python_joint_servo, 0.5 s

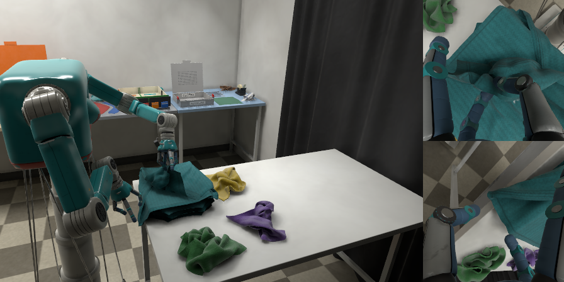R joints 12 32 -72 125 -3 -91 76, 242 -134 881, 40 2 -92, 92 3 40, 50, tips 0 -32 123, 94 0 110, 0 32 123, -96 0 108. L joints 52 22 -62 84 75 -68 61, 416 -9 967, -11 -46 -88, -99 0 12, 0, tips 0 8 121, 75 0 122, 0 -6 119, -75 0 122. Torso joints 626. Base. Camera 168 -1213 1615, 32 86 -39, 94 -34 3
right.servo_j([0.203, 0.560, -1.263, 2.178, -0.050, -1.580, 1.334])
right.gripper.move(0.050)
right.move_thumb(0.000, -0.032, 0.123)
right.move_index(0.094, 0.000, 0.110)
right.move_middle(0.000, 0.032, 0.123)
right.move_ring(-0.096, 0.000, 0.108)
left.servo_j([0.899, 0.391, -1.074, 1.459, 1.301, -1.181, 1.070])
left.gripper.move(0.000)
left.move_thumb(0.000, 0.008, 0.121)
left.move_index(0.075, 0.000, 0.122)
left.move_middle(0.000, -0.006, 0.119)
left.move_ring(-0.075, 0.000, 0.122)
torso.move(0.626)
base.move(0.000, 0.000, 0.000)

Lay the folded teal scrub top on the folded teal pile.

right.servo_j([0.204, 0.528, -1.270, 2.142, -0.063, -1.570, 1.336])
right.move_index(0.096, 0.000, 0.108)
left.move_thumb(0.000, -0.009, 0.108)
left.move_middle(0.000, 0.017, 0.100)
left.move_ring(-0.076, 0.000, 0.122)
base.move(0.000, 0.000, 0.001)
